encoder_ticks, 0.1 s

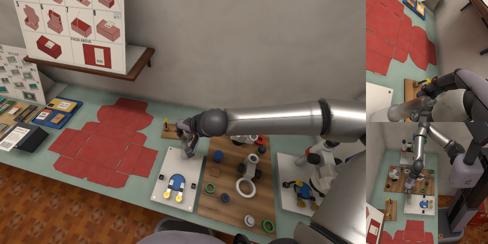R joints 117 40 60 129 -112 -41 53, 405 24 200, -1 -1 -100, 68 73 -1, 18, tips 12 24 104, 20 53 106, 5 56 106, -8 34 50. Torso joints 819. Base. Camera 124 6 682, 59 5 -81, 8 -100 0
3374,2505,2732,3516,774,1576,2651,18,12,24,104,20,53,106,5,56,106,-8,34,50,819,0,0,2048

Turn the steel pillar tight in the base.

3353,2418,2777,3548,661,1318,3111,3,15,41,99,18,43,103,5,46,102,-8,34,49,819,0,0,2048
